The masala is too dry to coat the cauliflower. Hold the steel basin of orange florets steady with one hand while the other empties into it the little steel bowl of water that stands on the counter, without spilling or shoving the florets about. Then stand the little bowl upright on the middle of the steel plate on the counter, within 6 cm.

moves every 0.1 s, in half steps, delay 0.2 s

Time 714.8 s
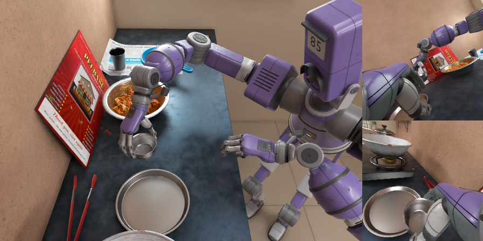C546 R469673380526594478434501425079t514500624i522594625m504594626r487588622e511636472 L538671379445579528579560488038t515479624i521427625m504427626r487426622e628674307

R523512404498486501500
R523524411498488501500
R518542433500490500500
R511558456500494500500
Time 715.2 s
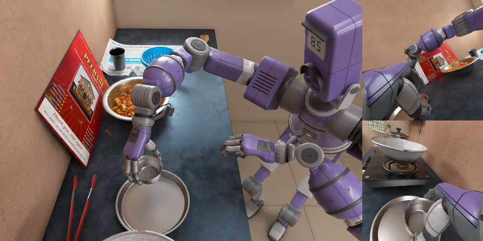C546 R475677357528594481443500418079t514500624i522594625m504594626r487588622e508634455 L538671379445579528579560488038t515479624i521427625m504427626r487426622e628674307

R505570481
R501568495
R500550500498500501500
R501532502
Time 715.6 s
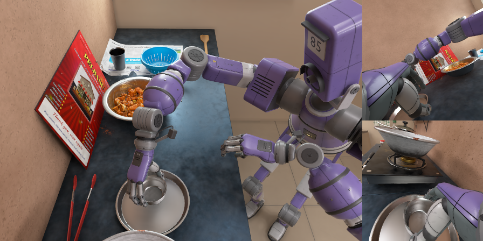C546 R476690353529594481445501417079t514500624i522594625m504594626r487588622e507639449 L538671379445579528579560488038t515479624i521427625m504427626r487426622e628674307

R499514503
hold
R500500500
hold
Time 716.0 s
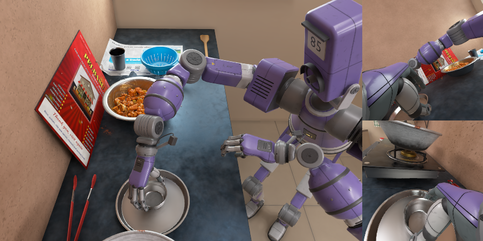C546 R476694353529594481445500416079t514500624i522594625m504594626r487588622e506641450 L538671379445579528579560488038t515479624i521427625m504427626r487426622e628674307

hold
R500498500
Ri498488501m501497500
hold
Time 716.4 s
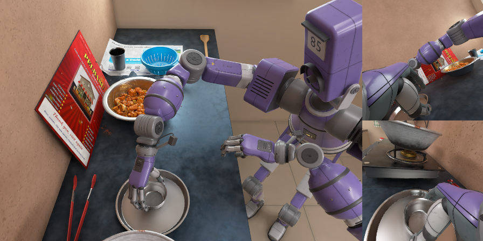C546 R476694353529594481445500416079t514500624i522594625m504594626r487588622e506640450 L538671379445579528579560488038t515479624i521427625m504427626r487426622e628674307

hold
hold
hold
hold
